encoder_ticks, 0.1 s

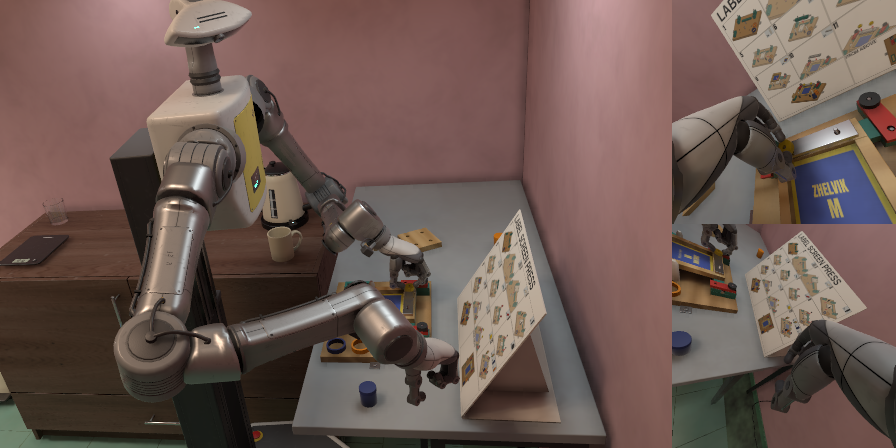R joints -9 70 -7 121 75 -51 -18, 465 -442 151, 0 0 -100, 74 67 0, 17, tips 16 27 122, 17 75 123, 7 47 80, -11 43 71. L joints 24 20 -71 116 -8 -99 83, 459 13 79, 0 0 -100, -99 -11 0, 8, tips 17 -34 122, 18 -69 123, 7 -47 75, -11 -44 66. Torso joints 910. Base. Camera 399 -1259 922, -7 89 -45, 99 3 -11
1942,2840,1972,3422,2902,1463,1843,17,16,27,122,17,75,123,7,47,80,-11,43,71,2324,2277,1239,3366,1953,918,2994,8,17,-34,122,18,-69,123,7,-47,75,-11,-44,66,910,0,0,2048

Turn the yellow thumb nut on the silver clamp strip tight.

1943,2840,1971,3422,2901,1463,1844,17,16,28,122,17,75,123,7,47,80,-11,43,71,2364,2376,1207,3413,2037,1098,2848,0,18,-47,117,21,-55,117,7,-47,72,-11,-44,63,910,0,0,2048
